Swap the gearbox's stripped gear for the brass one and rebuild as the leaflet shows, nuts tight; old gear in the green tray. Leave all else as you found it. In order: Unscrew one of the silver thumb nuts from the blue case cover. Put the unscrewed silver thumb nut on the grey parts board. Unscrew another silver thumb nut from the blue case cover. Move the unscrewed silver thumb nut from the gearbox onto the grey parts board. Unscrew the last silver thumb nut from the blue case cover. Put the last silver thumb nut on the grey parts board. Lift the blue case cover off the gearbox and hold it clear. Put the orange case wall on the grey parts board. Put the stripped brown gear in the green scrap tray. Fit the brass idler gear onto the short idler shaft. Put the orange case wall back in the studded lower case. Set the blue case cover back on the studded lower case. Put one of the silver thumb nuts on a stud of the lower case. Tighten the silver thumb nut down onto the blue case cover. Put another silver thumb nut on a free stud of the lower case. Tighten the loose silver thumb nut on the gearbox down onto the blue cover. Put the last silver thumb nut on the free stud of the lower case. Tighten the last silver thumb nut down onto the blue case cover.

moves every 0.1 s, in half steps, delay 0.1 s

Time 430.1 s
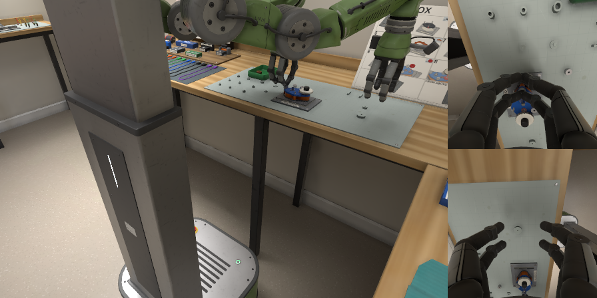C534 R603575432500600500436500423059t518462647i518538646m482538646r482462647e533532406 L546585480501600500575499566000t518505646i518492646m482492645r482505645e471535467

L510520508502598503500
L511520507502602503500
Re500498500 L511520503502604503500e518526503
L509516499502598503500
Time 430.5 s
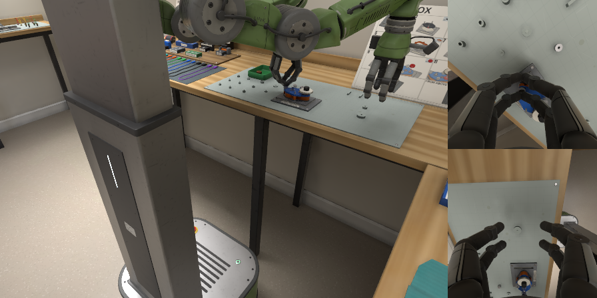C534 R603575432500600500436500423059t518462647i518538646m482538646r482462647e533532406 L549585481501600499599499512000t518505646i518492646m482492644r482504644e474537468

L504500500501562502500m500502501
L499484498r500499501
L495482496502506499500r500499500
L494486494r500498499
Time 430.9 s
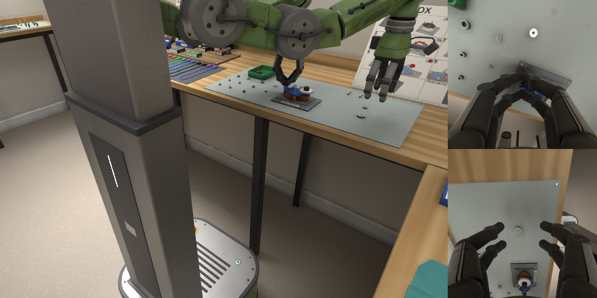C534 R604576432500600500436500423059t518462647i518538646m482538646r482462647e533532406 L551583481500600499594500467000t518505646i518492646m482492646r482506646e476538468

L494494494
hold
Lm500503499
Lr500497499
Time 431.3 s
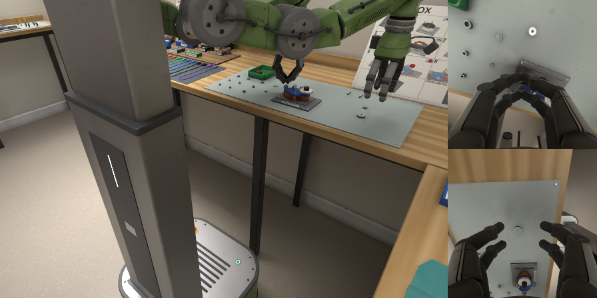C534 R603575432500600500436500423059t518462647i518538646m482538646r482462647e533532406 L550582480500600500594500466000t518505646i518492646m482492646r482506645e476538468

L498500501500492500500
L492498502500454500500
L484498505500414500500
L480498503500394500500
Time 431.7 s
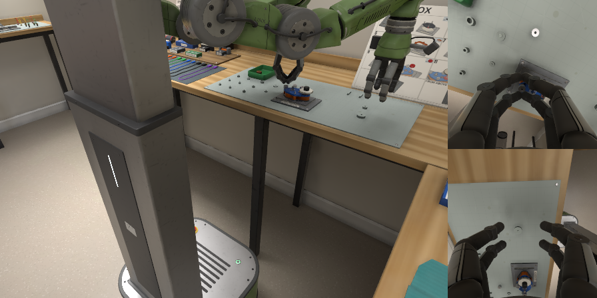C534 R603575432500600500436500423059t518462647i518538646m482538646r482462647e533532406 L550583480500600500599500488000t518505646i518492646m482492646r482506646e475536468

L480498498500390500500
L482500494500390500500
L486504492500398500500m500503499
L491518494500436500500
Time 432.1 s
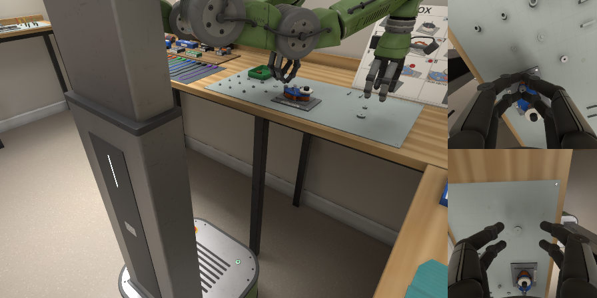C534 R603575432500600500436500423059t518462647i518538646m482538646r482462647e533532406 L546583480500600500583500556000t518505646i518492646m482492646r482506646e471534467

L496532498500484500500
L500526504500542500500
L505522509501586502500
L509522511502608503500
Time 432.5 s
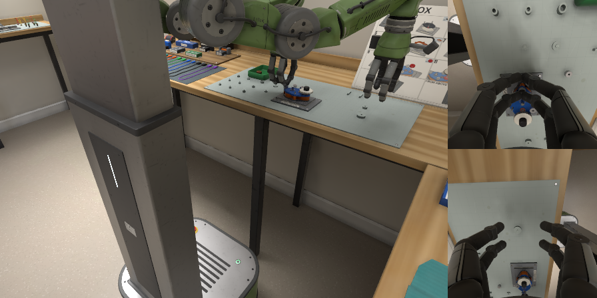C534 R603575432500600500436500423059t518462647i518538646m482538646r482462647e533532406 L546585480502600500573499568000t518505646i518492646m482492645r482505645e470535467

L512520509502612503500
L512520504502612503500
L512516500502606503500
L504500500503568501500m500502500r500499500
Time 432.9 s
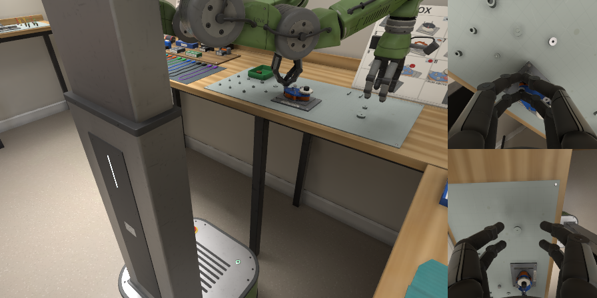C534 R603575432500600500436500423059t518462647i518538646m482538646r482462647e533532406 L550585481501600499600499496000t518505646i518492646m482493644r482504644e475537468

L498484501503528501500
L496482498m500502500r500499500
L496486493
hold
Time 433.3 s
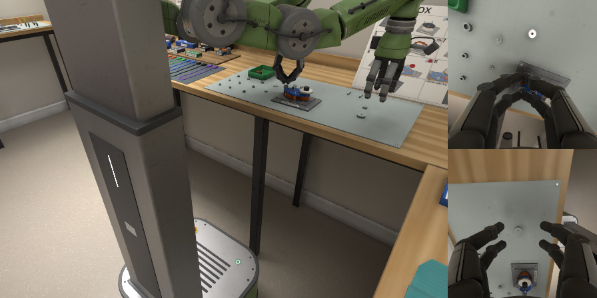C534 R604575432500600500436500423059t518462647i518538646m482538646r482462647e533532406 L551583481500600500594500465000t518505646i518492646m482492645r482506645e476536467

Lr500498499
L497498499r500497499
hold
L499498503500496500500
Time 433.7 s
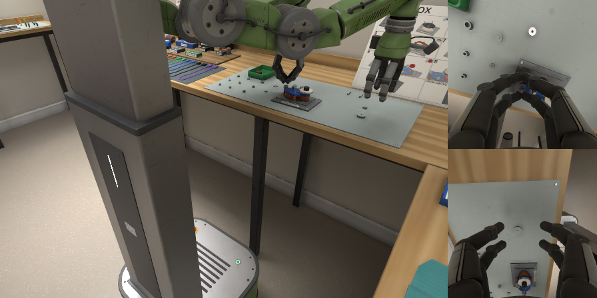C534 R603575432500600500436500423059t518462646i518538646m482538646r482462647e533532406 L550582480500600500594500465000t518505646i518492646m482492645r482506645e476536467

L503494517500478500500t500502499i500500499m500498500r500502500
L507488531500456500500t500510500i500492500m500491501r500511501
L510488543499432498500t500515500i500488500m500486501r500516501
L511494552499410498500i500489501
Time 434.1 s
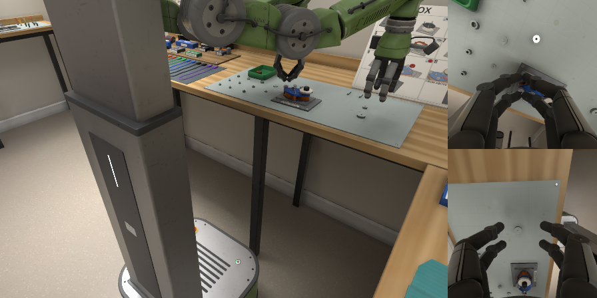C534 R603575432500600500436500423059t518462647i518538646m482538646r482462647e533532406 L552581484500600500599500488006t518511646i518489646m482488646r482511646e478533470

L510498550500400500500r500507501
L508498544500398500500m500498500r500502500
L510502539502398499500
L510508536502398499500t500499500m500501500r500499500
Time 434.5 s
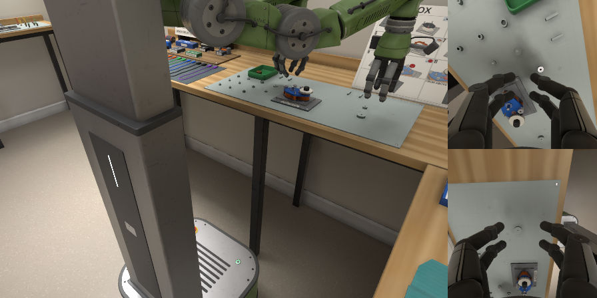C534 R603575432500600500436500423059t518462647i518538646m482538646r482462647e533532406 L554581495500600499582501558024t518520646i518480647m482479647r482521647e481528474

L512520530500402500500
L510532524500410500500i500501500m500501500
L506536513502432499500m500501500
L500532504502456499500m500502500r500499500
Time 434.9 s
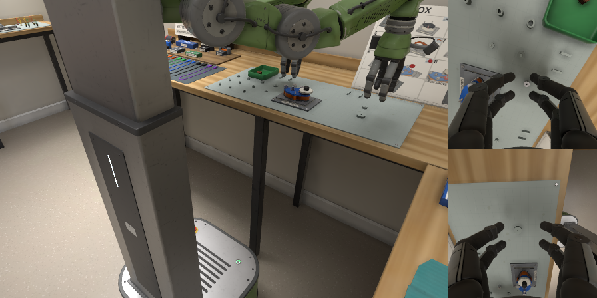C534 R603575432500600500436500423059t518462646i518538646m482538646r482462647e533532406 L557586501499600500526501597023t518519646i518480647m482480646r482520647e484527477

L499518498502478499500
Lm500501500
hold
hold
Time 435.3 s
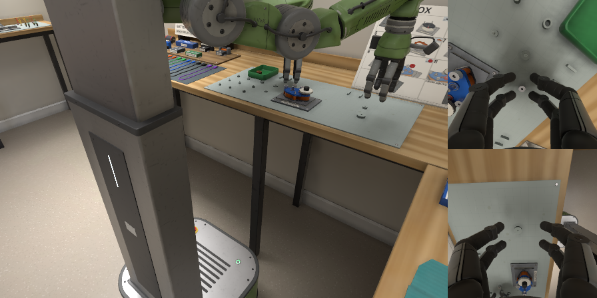C534 R603575432500600500436500423059t518462647i518538646m482538646r482462647e533532406 L558590501500600500512500599022t518519646i518481647m482481646r482519647e484528477

hold
L497514499
L497528499
L497528499
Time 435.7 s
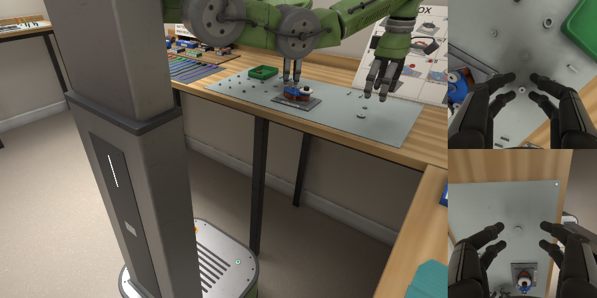C534 R603575432500600500436500423059t518462647i518538646m482538646r482462647e533532406 L558593501500600500512500599022t518519646i518481647m482481646r482519647e484529477

L497520499
L497510499
L497502499
Lt500496500i500505500m500504500r500495500
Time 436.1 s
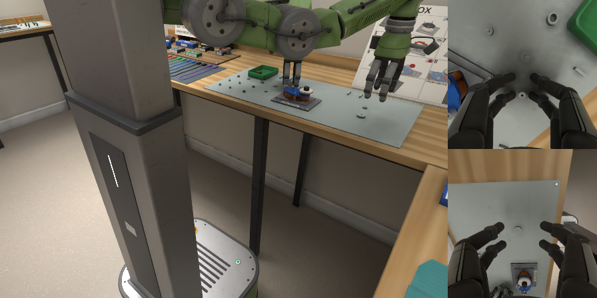C534 R603575432500600500436500423059t518462647i518538646m482538646r482462647e533532406 L558595501500600500512500599022t518519646i518481646m482481646r482519647e484530477

Lt500491500
Lt500496500m500505500r500495500
Lt500496500i500505500m500505500r500495500
Lt500498500i500505500m500505500r500495500
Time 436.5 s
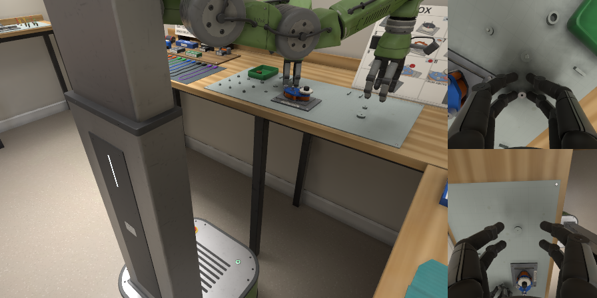C534 R603575432500600500436500423059t518462647i518538646m482538646r482462647e533532406 L558595501500600500512500599012t518513646i518485646m482485646r482515647e484530477

Li500503499m500503499r500496499
Lt500498499i500503498m500504498r500495498
hold
Lr500496498
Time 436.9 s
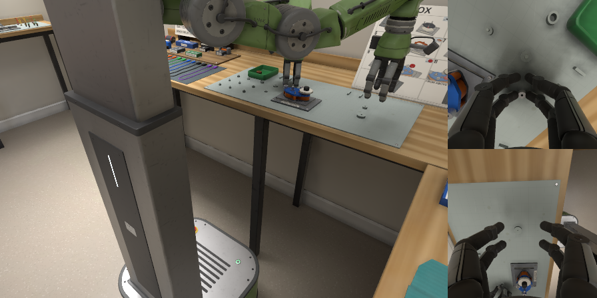C534 R603575432500600500436500423059t518462647i518538646m482538646r482462647e533532406 L558595501500600501512499599004t518510646i518490645m482486646r482514647e484530477

hold
Li500499500
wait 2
L497494499
L497488499
L497482499
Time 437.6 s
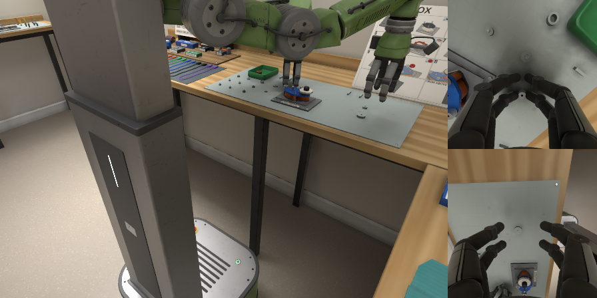C534 R603575432500600500436500423059t518462647i518538646m482538646r482462647e533532406 L558595501500600500512500599004t518510645i518490645m482486646r482514646e484530477

L497480499
L497486499
hold
hold
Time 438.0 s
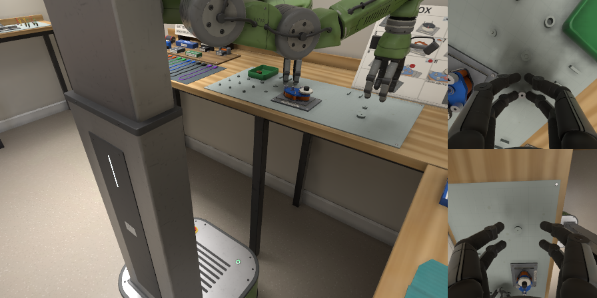C534 R603575432500600500436500423059t518462647i518538646m482538646r482462647e533532406 L558592501500600500512500599004t518510645i518490645m482486646r482514646e484529477

hold
L499480498499496498500
L496462493499490498500
L493450476500482500500
L488450454498474501500
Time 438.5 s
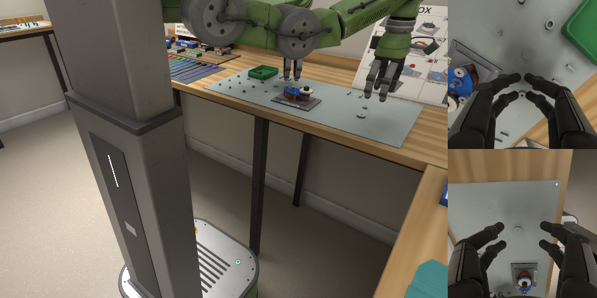C534 R603575432500600500436500423059t518462647i518538646m482538646r482462647e533532406 L557586499501600500505500600004t518510645i518490645m482486646r482514646e483526475

L485464427498464501500
L480484407501458502500
L477494399501456502500
L480498402498458501500
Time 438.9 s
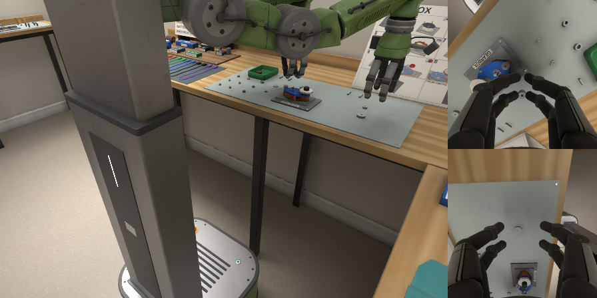C534 R603575432500600500436500423059t518462647i518538646m482538646r482462647e533532406 L554581481500600501476499597004t518510645i518490645m482486646r482514646e478523468

L482500414498466501500
L486500431498476501500
L490500450497484499500
L492500465497492499500
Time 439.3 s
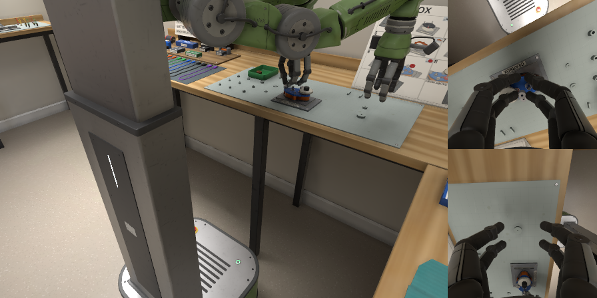C534 R603575432500600500436500423059t518462647i518538646m482538646r482462647e533532406 L552581465500600500457500590004t518510645i518490645m482486646r482514646e474522462

L493500481500496500500
hold
hold
hold
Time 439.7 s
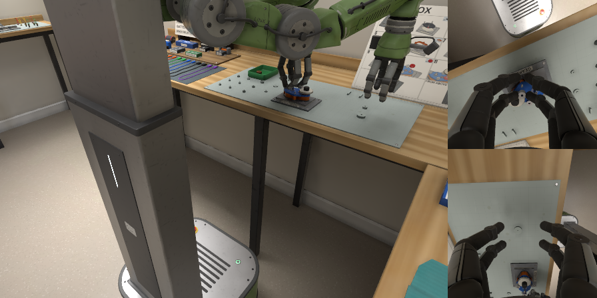C534 R603575432500600500436500423059t518462647i518538646m482538646r482462647e533532406 L551581463500600500456500590004t518510645i518490645m482486646r482514646e474522461

hold
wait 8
L496506498
L493514497
L492516498
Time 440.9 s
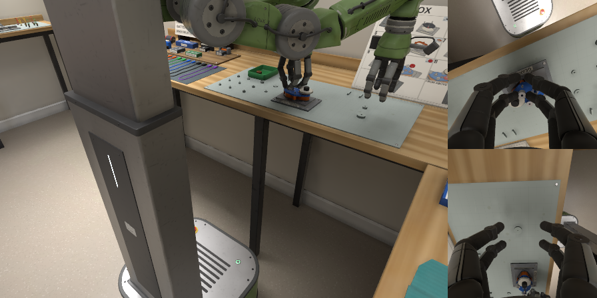C534 R603575432500600500436500423059t518462647i518538646m482538646r482462647e533532406 L551582463500600500456500590004t518510645i518490645m482486646r482514646e473523461

L494512499
L496508500
L497506499
L497506499
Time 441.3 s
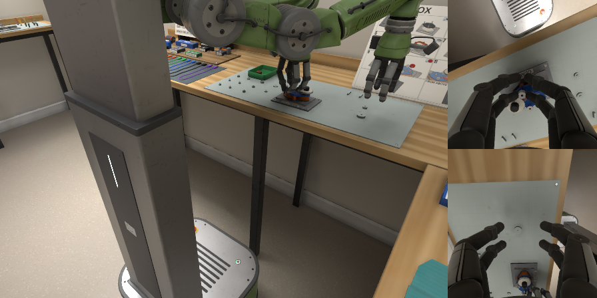C534 R603575432500600500436500423059t518462647i518538646m482538646r482462647e533532406 L550585463500600500456500590004t518510645i518490645m482486646r482514646e473524461

L497504499
L497504499
L496504500500506500500
L496502505500530500500
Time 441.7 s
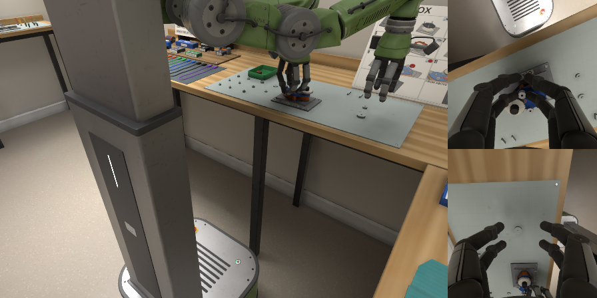C534 R603575432500600500436500423059t518462647i518538646m482538646r482462647e533532406 L550586462500600500457500590004t518510645i518490645m482486646r482514646e473525461

L495500508500556500500
L495500510500570500500
L495500510500572500500
L497498511500572500500
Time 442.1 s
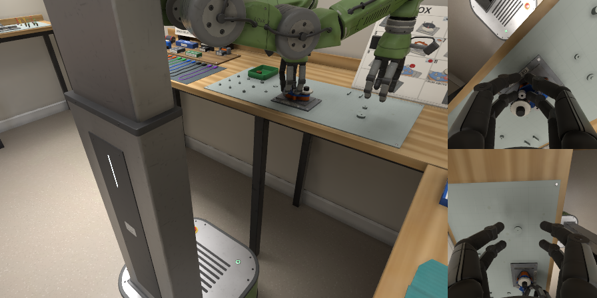C534 R603575432500600500436500423059t518462647i518538646m482538646r482462647e533532406 L550586465500600500502500600004t518510645i518490645m482486646r482514646e473527462

L499498510500566500500
L499498506500542500500
hold
hold
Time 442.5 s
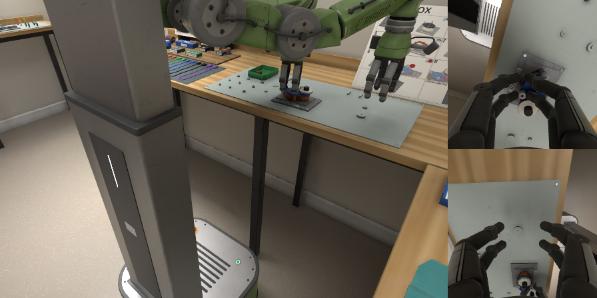C534 R603575432500600500436500423059t518462647i518538646m482538646r482462647e533532406 L550586466500600500534500594004t518510645i518490645m482486646r482514646e473528462

hold
hold
Lt500502500i500499500m500502499r500497499
Lt500505501i500495501m500499500r500501500
Lt500508501i500492501m500495500r500504500
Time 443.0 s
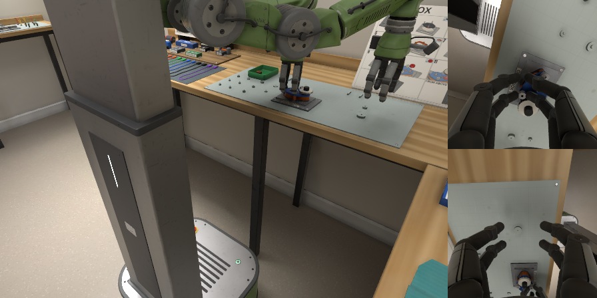C534 R603575432500600500436500423059t518462647i518538646m482538646r482462647e533532406 L550586466500600500534500594006t518511645i518489645m482486646r482514646e473528462

Lt500507501i500492501r500505500
Li500495501
hold
L498494501
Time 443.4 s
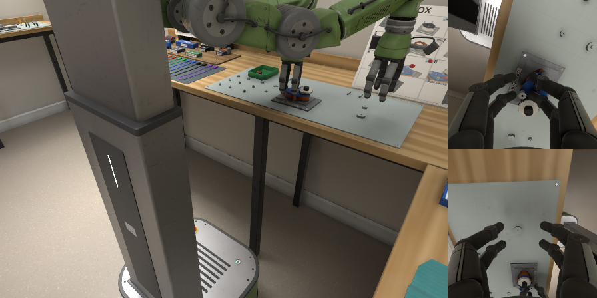C534 R603575432500600500436500423059t518462647i518538646m482538646r482462647e533532406 L550586466500600500534500594021t518519646i518481646m482482646r482519646e473528462

L498488501
L498484501
L498484501t500499500
L497486495500470500500t500495500i500504500m500504500r500496500
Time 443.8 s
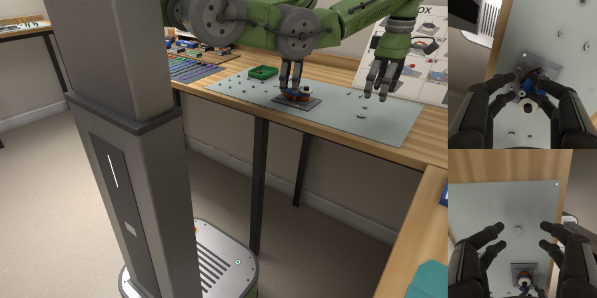C534 R603575432500600500436500423059t518462647i518538646m482538646r482462647e533532406 L550584466500600500534500594022t518519646i518481646m482481646r482519646e473527462

L497490488500428500500
L498496485500402500500t500495500i500504500r500496500
L499498484499396498500t500495500i500504500m500504500r500496500
L502496485499396498500t500496500i500504500m500504500r500496500
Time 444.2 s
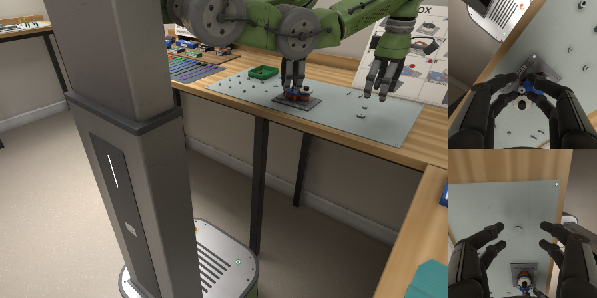C534 R603575432500600500436500423059t518462647i518538646m482538646r482462647e533532406 L550582464500600500480500598012t518513646i518485646m482485646r482515646e473523461

L505496485500396500500t500496500i500504500r500496500
L507496489500396500500t500496500i500505500m500504500r500496500
L510496489500396500500t500496500i500504500m500504500r500496500
L507510493500426500500t500496500i500505500m500504500r500496500
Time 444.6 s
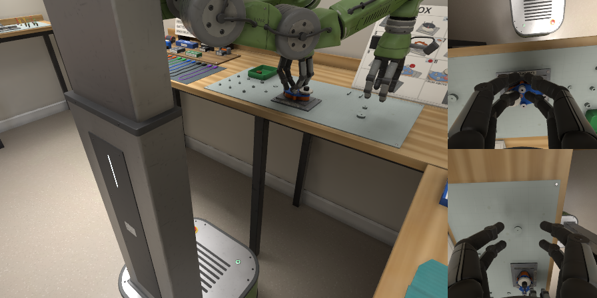C534 R603575432500600500436500423059t518462647i518538646m482538646r482462647e533532406 L552582461500600500423500564004t518509646i518489646m482489646r482511646e474520461

L501526497t500497500i500505500m500504500r500495500
L492526502499528498500i500505500m500504500r500495500
L484518505500582500500t500498500m500499500
L482518509498614501500r500497501
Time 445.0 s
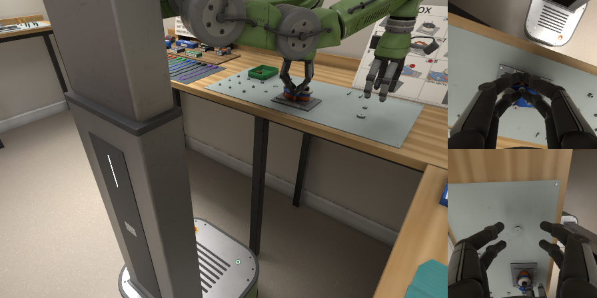C534 R603575432500600500436500423059t518462647i518538646m482538646r482462647e533532406 L552584461501600501414501551000t518506647i518493647m482491647r482507646e475520461

L484518512498622504500t500497499i500504498m500504499r500500501
L488516515499624503500t500495498i500507497m500508498r500497499
L492516517499624503500
L494516518499622503500i500507497
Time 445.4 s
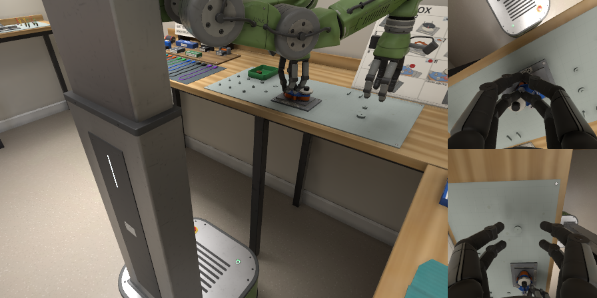C534 R603575432500600500436500423059t518462647i518538646m482538646r482462647e533532406 L550584464502600500484500599000t518506647i518493647m482491647r482506645e472525462

L496516521500622504500t500496498m500506498
L503514520502624503500r500498500
L507514519502622503500
L506502513501586502500i500506497m500506498
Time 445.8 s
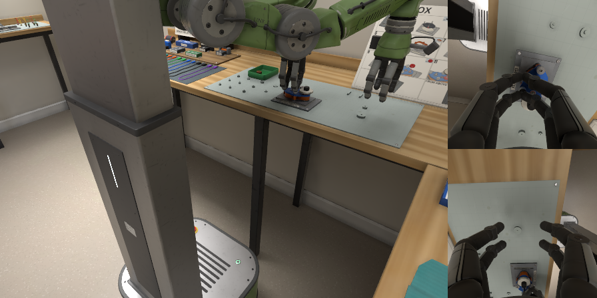C534 R603575432500600500436500423059t518462647i518538646m482538646r482462647e533532406 L551584467501600500559500581000t518506647i518493647m482492646r482505644e474528463

L500486507501538502500
L494482501501474502500t500497498
L489486493500418500500m500506498
L484494486500390500500
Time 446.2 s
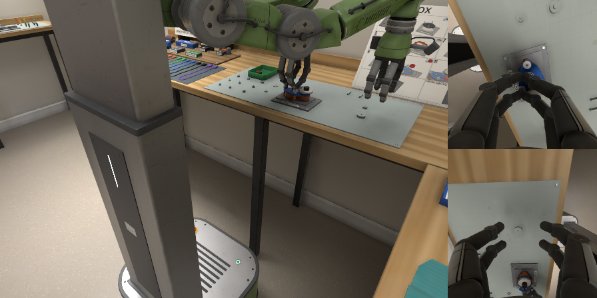C534 R604575432500600500436500423059t518462647i518538646m482538646r482462647e533532406 L552582468500600499579500561000t518506647i518493647m482493646r482506646e475527463

L487496482501382502500
L493498481501380502500i500505498
L497500480500380500500
L501500483500380500500
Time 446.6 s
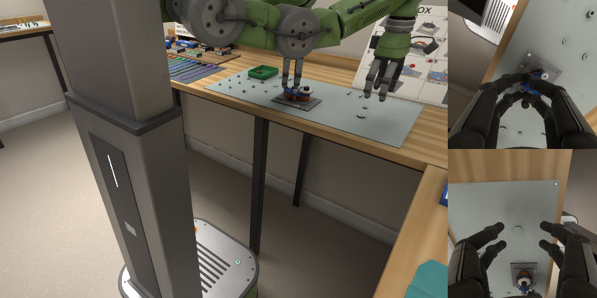C534 R603575432500600500436500423059t518462647i518538646m482538646r482462647e533532406 L550582464500600500495500600000t518506647i518494647m482493646r482506646e473522462

L505500485500380500500t500497498
L508498486500380500500
L512498488500382500500
L507512493500416500500
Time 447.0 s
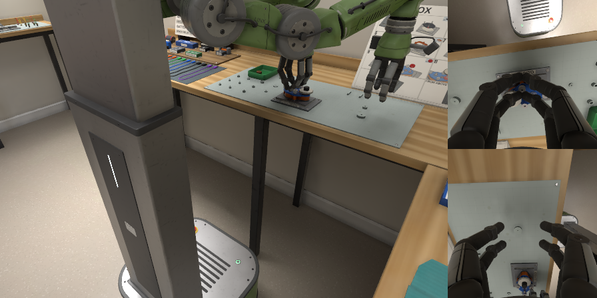C534 R603575432500600500436500423059t518462646i518538646m482538646r482462647e533532406 L552582461500600500419500559000t518506646i518494647m482493646r482506646e475517461

L502528496
L493526500499528498500i500504498
L483518506499582498500m500503499
L480516510498612501500t500497499
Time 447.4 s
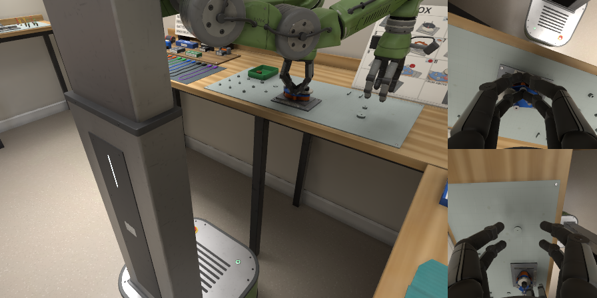C534 R603575432500600500436500423059t518462647i518538646m482538646r482462647e533532406 L553584461501600500414501551000t518506646i518494647m482495645r482507645e475519461

L481516514499622503500r500497499
L485516518499624503500
L489516521499622503500m500503499
L494516520502622503500
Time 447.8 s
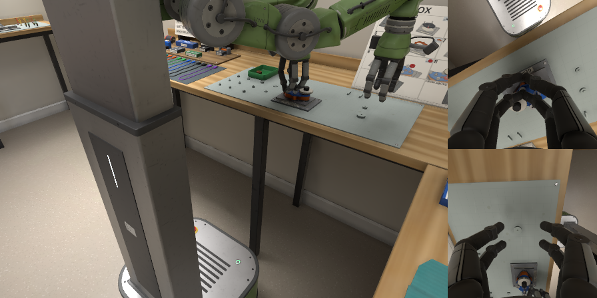C534 R603575432500600500436500423059t518462647i518538646m482538646r482462647e533532406 L550584464502600500485501599000t518506646i518494646m482495645r482507645e472523462

L498516520502622503500m500502500
L503514520502622503500t500498498r500498500
L509514518501622502500
L507502512501588502500
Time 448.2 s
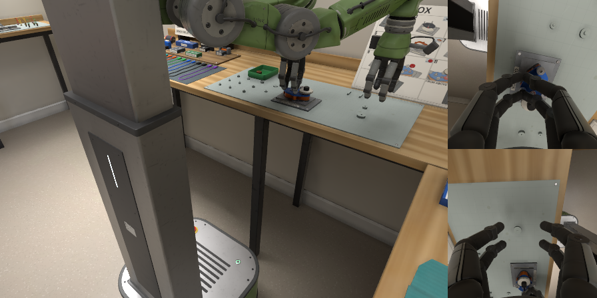C534 R603575432500600500436500423059t518462647i518538646m482538646r482462647e533532406 L551584467501600500567499574000t518507646i518494646m482494645r482506644e474527463

L501486506
L494482499501474502500t500497499
L488486491500420500500
L484496486501390502500
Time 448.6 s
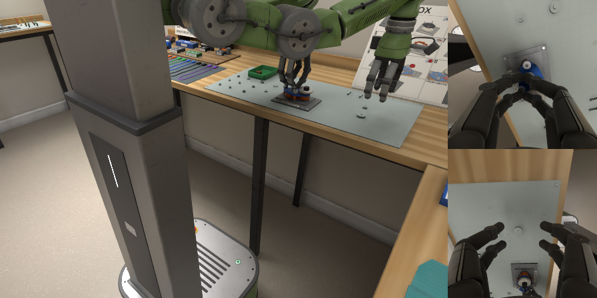C534 R604575432500600500436500423059t518462647i518538646m482538646r482462647e533532406 L552582468500600499574500568000t518507646i518494646m482494646r482507645e474525463

L487498482501380502500
L493498481500380500500
L498498482500380500500
L502500485500380500500
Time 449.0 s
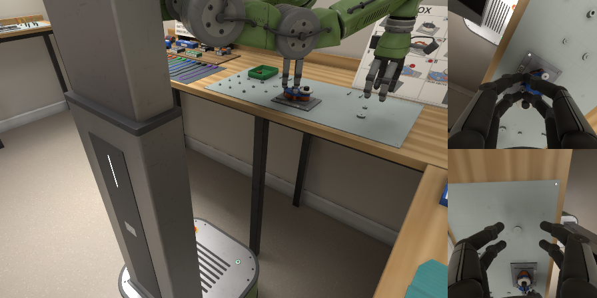C534 R603575432500600500436500423059t518462646i518538646m482538646r482462647e533532406 L550582464500600500495500600000t518507646i518494646m482494646r482507645e473520462

L504498483500380500500
L508498486500380500500r500497499
L510498486499380498500m500503499
L507512493500416500500
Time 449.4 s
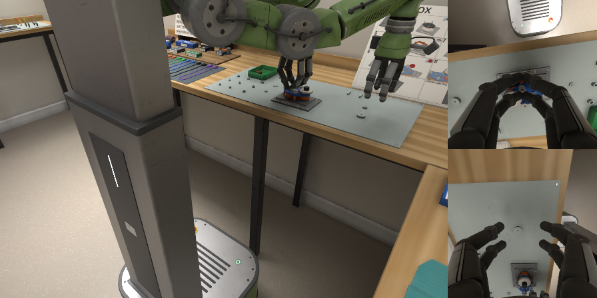C534 R603575432500600500436500423059t518462647i518538646m482538646r482462647e533532406 L552582461500600500419500559000t518507646i518494646m482494646r482507645e475516461

L501528497500466500500i500503498
L494526501499526498500t500498499
L484516505500582500500
L480516510499614503500i500503499
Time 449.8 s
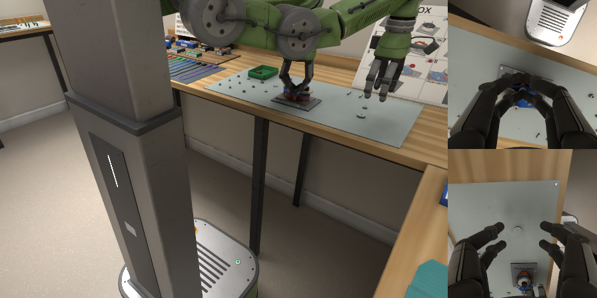C534 R603575432500600500436500423059t518462646i518538646m482538646r482462647e533532406 L553584461501600500414501551000t518507646i518494646m482495645r482508645e475517461

L483516515499622503500
L485516518499622503500
L489516521499624503500t500502501i500499501m500499502r500501502
L494516520499624503500t500504500i500497500m500496501r500504501
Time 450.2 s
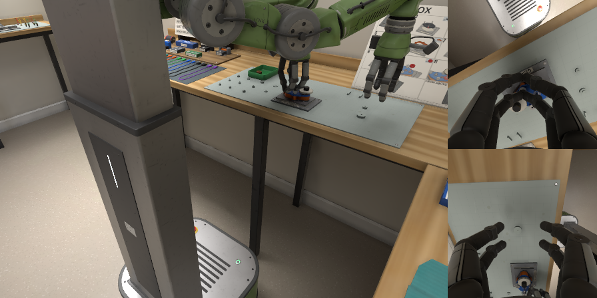C534 R603575432500600500436500423059t518462647i518538646m482538646r482462647e533532406 L550584464501600500484500599000t518507646i518494646m482495645r482507645e473522462

L498516520499622503500t500501499i500502499m500501500r500499500
L504516518502622503500t500496497i500506496m500504498r500496498
L508514516502622503500t500494497i500508496m500506498r500495498
L506502510501588502500t500495498i500507497
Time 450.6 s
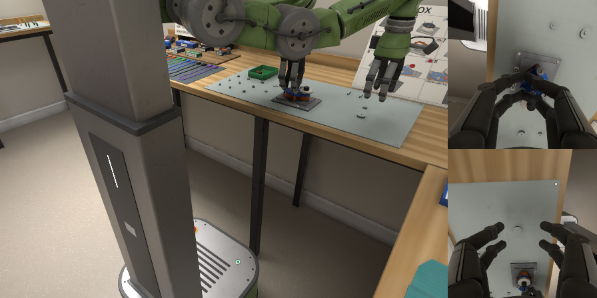C534 R603575432500600500436500423059t518462646i518538646m482538646r482462647e533532406 L551584467501600500567500574000t518508645i518495645m482494644r482507644e475525463

L501484506501540502500t500499501i500501500m500501501r500501501
L500480500
L500486496
L497494495t500499499r500499500
